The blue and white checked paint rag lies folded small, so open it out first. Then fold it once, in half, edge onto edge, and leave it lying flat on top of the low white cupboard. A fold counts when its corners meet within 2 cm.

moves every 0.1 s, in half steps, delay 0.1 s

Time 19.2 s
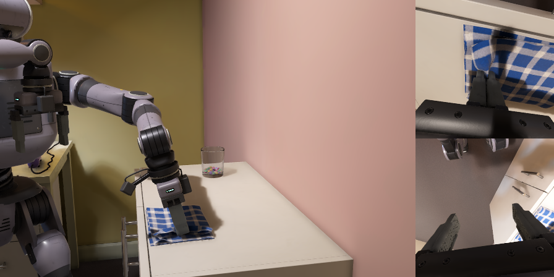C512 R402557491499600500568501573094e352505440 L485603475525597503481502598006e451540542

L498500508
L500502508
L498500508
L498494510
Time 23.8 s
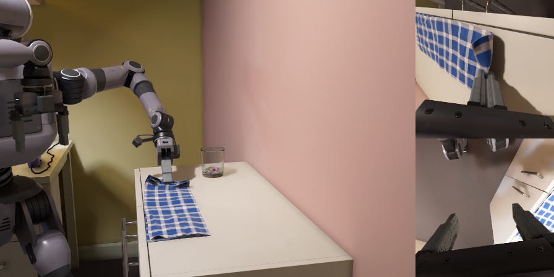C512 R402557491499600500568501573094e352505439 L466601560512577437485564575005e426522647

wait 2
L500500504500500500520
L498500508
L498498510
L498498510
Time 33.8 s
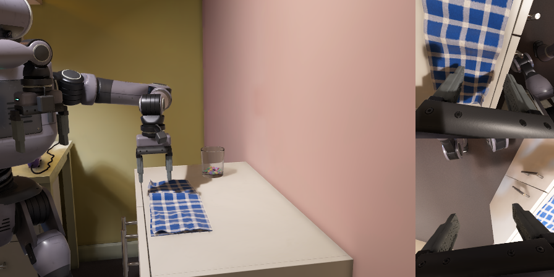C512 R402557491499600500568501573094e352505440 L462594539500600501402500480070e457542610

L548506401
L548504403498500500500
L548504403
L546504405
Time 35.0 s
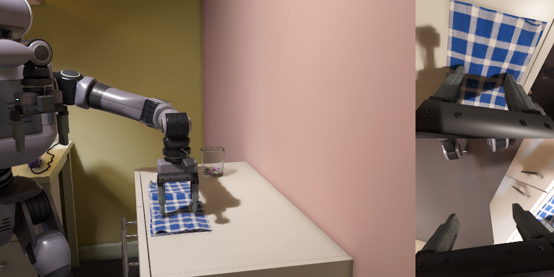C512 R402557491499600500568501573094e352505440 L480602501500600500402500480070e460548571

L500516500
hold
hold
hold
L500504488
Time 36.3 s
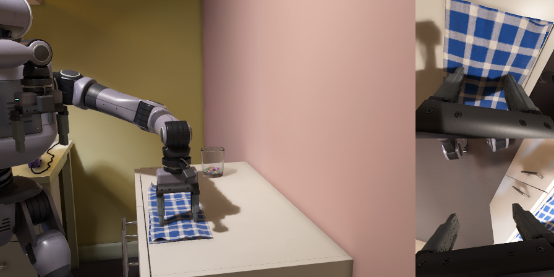C512 R402557491499600500568501573094e352505440 L481605491500600500402500480070e457549560

L500484502
L496464506500500500490
L489446524500500500475
L479442551
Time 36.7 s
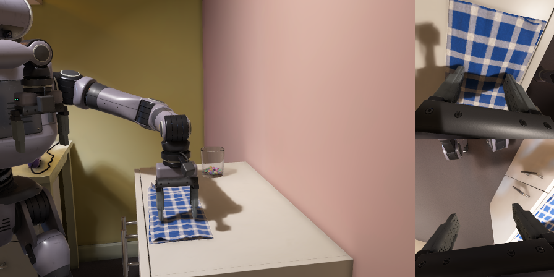C512 R402557491499600500568500573094e352505440 L479598493500600500402500481070e459547563

L470460577
L462482591500500500500
L457496601
L457496603
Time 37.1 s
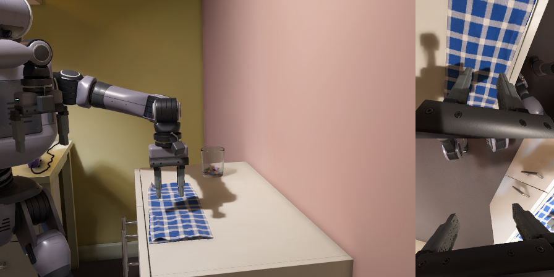C512 R402557491499600500568500573094e352505439 L472593512501600500402501481045e462546583

L457496601
L457498601
L459498601
L458496599
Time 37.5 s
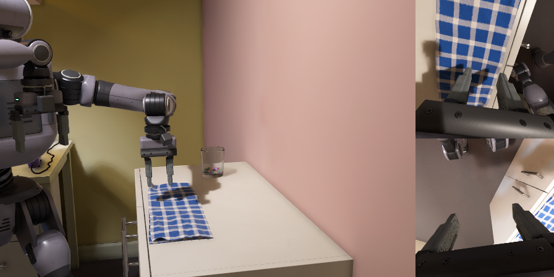C512 R402557491499600500568500573094e352505440 L463592533501600500402501480045e458543605

L458496595
L462496589
L472498571
L481500546
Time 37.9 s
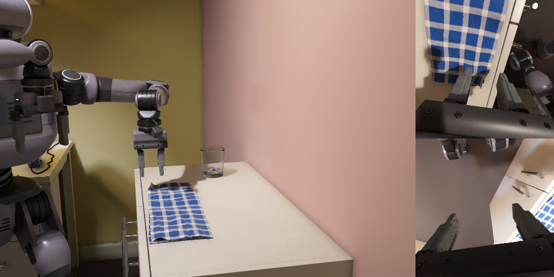C512 R402557491499600500568501573094e352505439 L455591552500600500402500480045e450536624

L491500524
L496500508
hold
hold
hold
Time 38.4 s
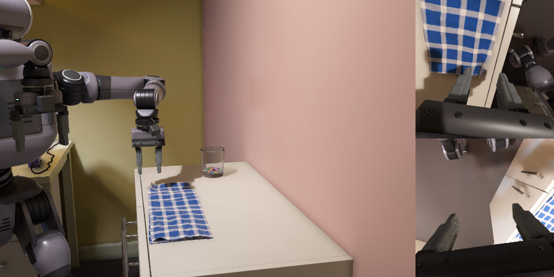C512 R402557491499600500568501573094e352505440 L454591555500600500402500480045e449534627

hold
L500504504492500496490
L500510510482500494500
L498514516470502495500
L496518518462502493500
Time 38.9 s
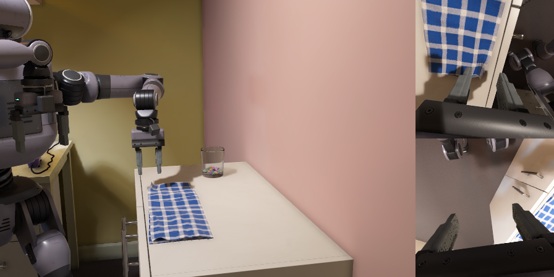C512 R402557491499600500568501573094e352505440 L454592556502600491402500481036e442528634

L498516516464500493500
L500514512470500493500
L500520508482500496500
L498526508
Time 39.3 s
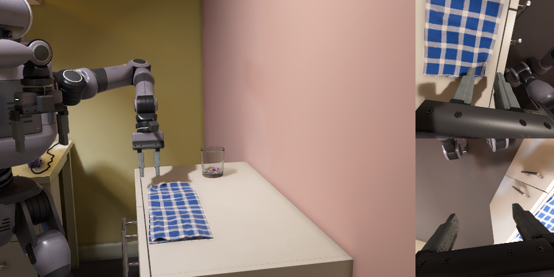C512 R402557491499600500568501573094e352505440 L453596559507594468402501481035e432518642

L500526506
L500524502
L500516502
L500506500
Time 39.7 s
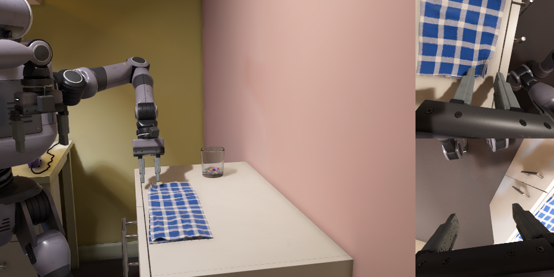C512 R402557491499600500568501573094e352505440 L453601560506594466402500481035e433519642

hold
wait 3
L500498498
hold
hold
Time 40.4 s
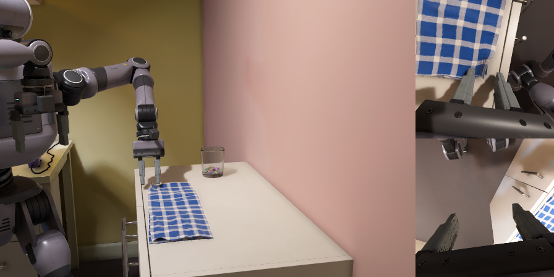C512 R402557491499600500568501573094e352505440 L453602560507594466402500481035e433519642

hold
L502500500500500500492
L504498500500500500485
L506498500
L504498502500500498478
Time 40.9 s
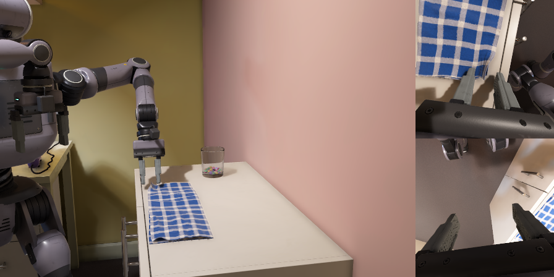C512 R402557491499600500568501573094e352505440 L454601560507594467402500481024e433519642

L504500502
L504500502500500500487
L504500500
L506500500
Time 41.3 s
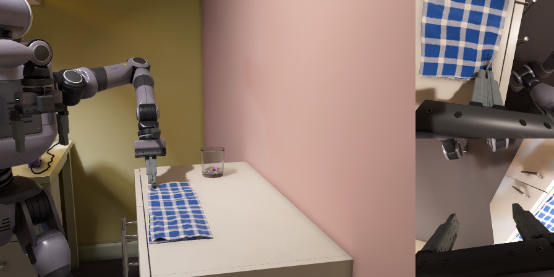C512 R402557491499600500568501573094e352505440 L455601560507594466402500481002e433519642

L506500502
L506500502
hold
L504500500
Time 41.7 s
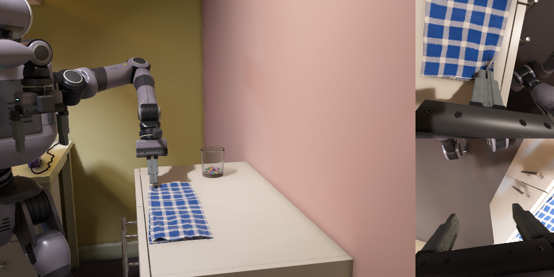C512 R402557491499600500568501573094e352505440 L456601561507594466402500481002e433519642

L506496500
L506492500
L512482498
L518474498
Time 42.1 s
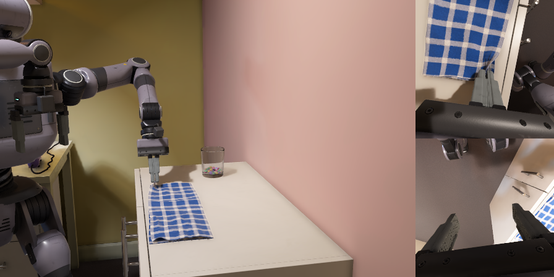C512 R402557491499600500568501573094e352505440 L458599560507594466402501481002e433519642

L514480500
hold
hold
hold
L510498494508508500500
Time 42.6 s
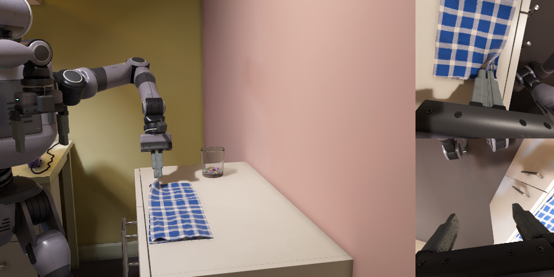C512 R402557491499600500568501573094e352505440 L459597560507594467402501481002e433519642

L522494489516520500500
L538488485526532501500
L550484483534540501500
L558482481538546499500
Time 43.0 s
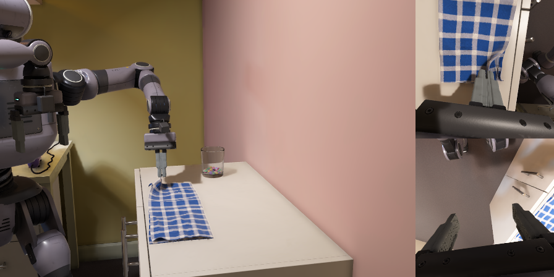C512 R402557491499600500568501573094e352505440 L465595558502598479400502498002e442528634

L566482480536546499500
L576484480524536499500e548538429
L588486480510524498500
L598490488502508498500
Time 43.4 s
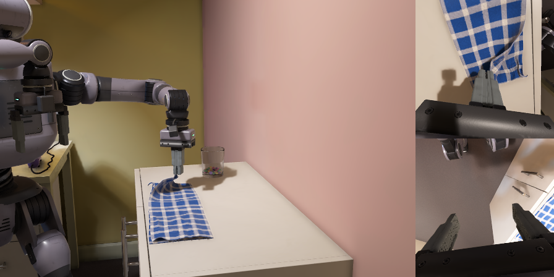C512 R402557491499600500568501573094e352505440 L478592554499600499403499526002e452537622

L596496502500494498500
L595502524500476498500
L589510544500462498500
L576518560500454498500
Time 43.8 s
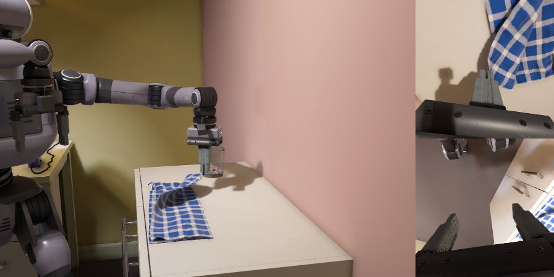C512 R402557491499600500568501573094e352505439 L501591555499600500402499519002e457540612

L562526570500450498500
L548532567500460498500
L539536559500472498500
L529534545500480498500
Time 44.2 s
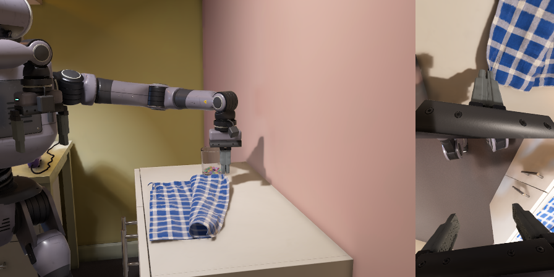C512 R402557491499600500568501573094e352505439 L513596568500600500401500489002e456540613

L523528535500486500500
L510516518
L504506506502498500500
L500500500
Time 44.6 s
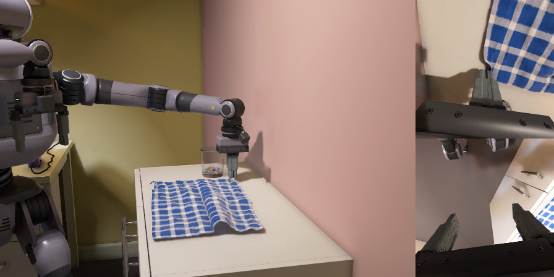C512 R402557491499600500568501573094e352505439 L517601574500600500402499481002e456541613

hold
L500500500500500500523
L502500500
L506502500
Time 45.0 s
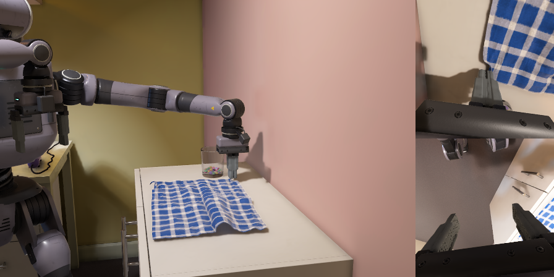C512 R402557491499600500568501573094e352505440 L517601575500600500402500480002e456541612

L508504498
L508504498
L514500500
L520496499
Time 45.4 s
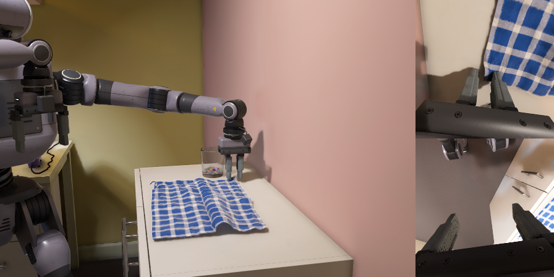C512 R402557491499600500568501573094e352505440 L519602574500600500402500480025e457542610

L516474490
L507444476500500500537
L495440450498500498500
L488458416496500496500
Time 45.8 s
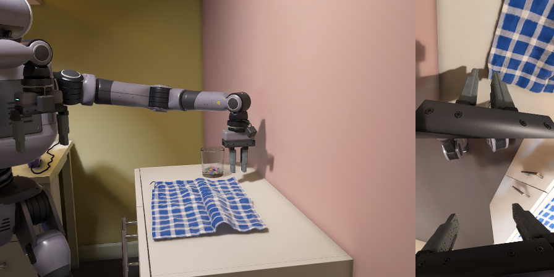C512 R402557491499600500568501573094e352505440 L521593569500600500402500480025e459540606

L483476396496500494500
L483488392
L483496390498500496500
L483498388496500494500
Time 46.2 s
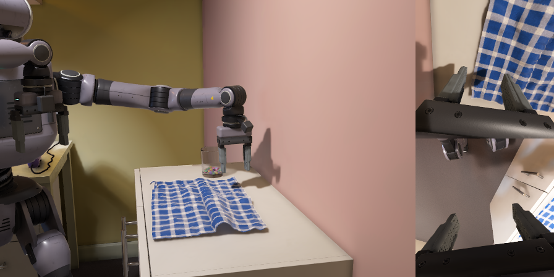C512 R402557491499600500568501573094e352505440 L518589546504600498402503480062e462541595

L481498388496500494500
L481496392496500494500
L483496390496500496500
L483496388496500496500
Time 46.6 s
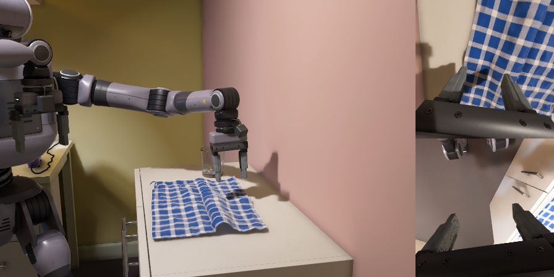C512 R402557491499600500568501573094e352505440 L514589525507600495402506480062e463542584

L483496392496500494500
L483496398496500494500
L486496418498500496500
L490498440498502496500
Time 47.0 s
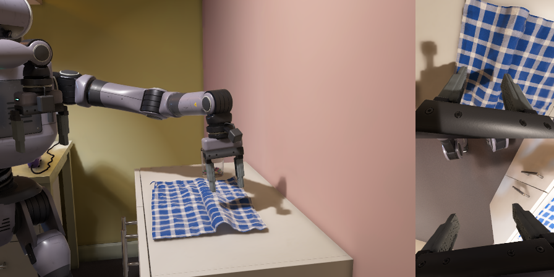C512 R402557491499600500568501573094e352505440 L510588501511599492402509480062e460540562

L495500468
L500500488
hold
hold
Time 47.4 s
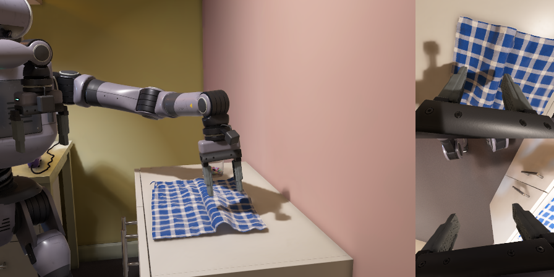C512 R402557491499600500568501573094e352505440 L509588497512599492402510480062e459539558

hold
hold
hold
L500500502
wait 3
L492516504500500506504
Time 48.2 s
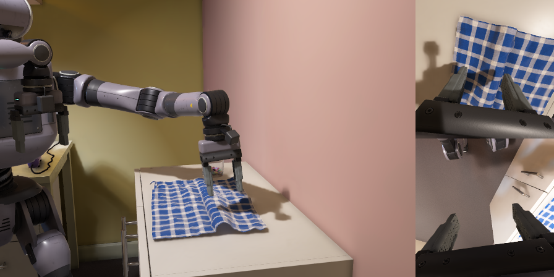C512 R402557491499600500568501573094e352505439 L509588497512599492402510480062e459539559

L486534508502500512500
L484542508502500514500
L486542506502500514500
L492536504
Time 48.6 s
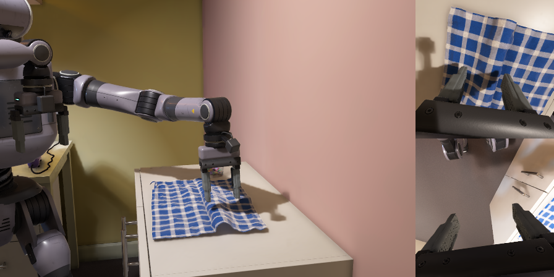C512 R402557491499600500568501573094e352505440 L507594498504600493402502481066e458542557

L496530500
L498528502
L500528502
L500528500
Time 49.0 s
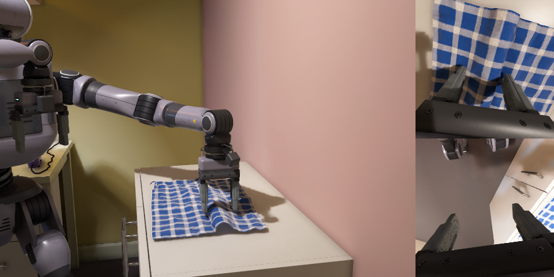C512 R402557491499600500568501573094e352505440 L506601499501600493402500481066e457545557

L500524500
L500516500
hold
hold
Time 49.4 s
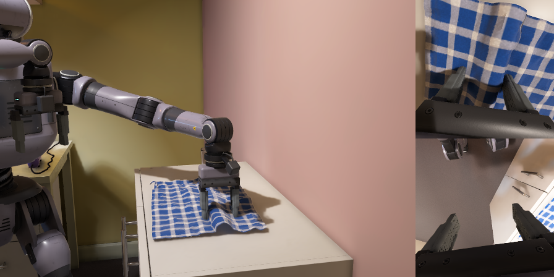C512 R402557491499600500568501573094e352505440 L506605499501600493402500481066e457546556

L500506500500500502500
hold
hold
hold
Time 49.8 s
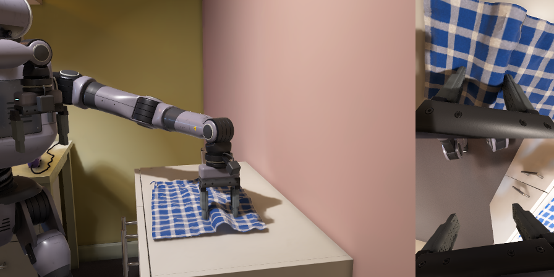C512 R402557491499600500568501573094e352505440 L506605499501600493402500481066e457546556

L500506500500500500500
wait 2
L500506502500500500528
L500506504
L500506508
L502508510
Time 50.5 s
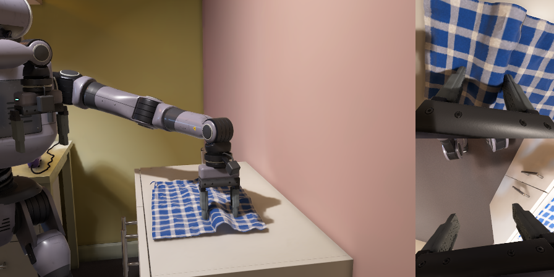C512 R402557491499600500568500573094e352505439 L506605499501600493402500481067e457546557

L502508510
L502506510
hold
hold
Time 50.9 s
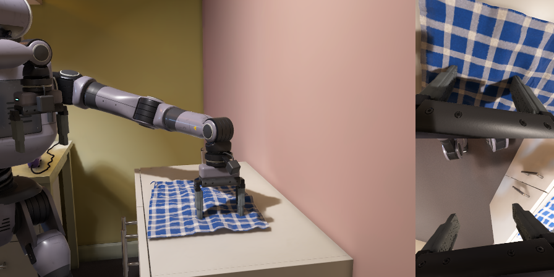C512 R402557491499600500568500573094e352505439 L506605501501600493402500481093e458546558

L500506504
hold
hold
L502484502
